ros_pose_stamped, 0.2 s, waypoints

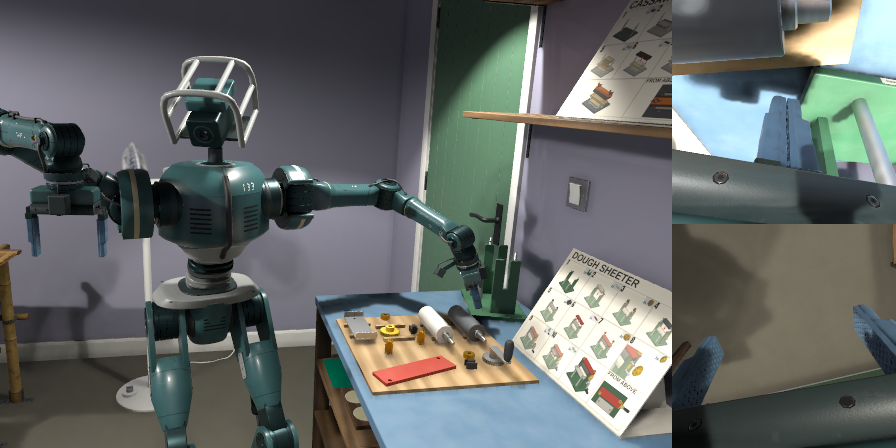R 332 -362 323, 0 -1 -100, 34 94 -1, 110. L 328 683 62, 11 32 -94, -84 53 8, 0. Base. Camera 1455 -367 630, -87 45 -23, 45 89 4
right_pose: {position: {x: 0.3318, y: -0.3621, z: 0.3229}, orientation: {x: 0.174, y: 0.985, z: -0.003, w: 0.001}}
right_gripper: {position: 0.1100}
left_pose: {position: {x: 0.3284, y: 0.6830, z: 0.0620}, orientation: {x: -0.471, y: 0.865, z: 0.117, w: 0.125}}
left_gripper: {position: 0.0000}
base: {forward: 0.0000, left: 0.0000, turn_left: 0.000}

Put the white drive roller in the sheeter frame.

right_pose: {position: {x: 0.3309, y: -0.3628, z: 0.3221}, orientation: {x: 0.173, y: 0.985, z: -0.005, w: 0.002}}
left_pose: {position: {x: 0.3284, y: 0.6607, z: 0.0820}, orientation: {x: -0.588, y: 0.794, z: 0.105, w: 0.113}}
left_gripper: {position: 0.0383}
